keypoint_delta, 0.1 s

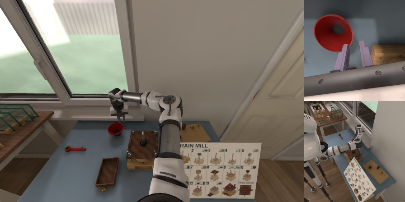R -217 573 531, 0 100 0, 98 0 21, 22. Base. Camera 725, 0 60 80, 100 0 0

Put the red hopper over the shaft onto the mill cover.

R492532507500500502500500504 B500500500
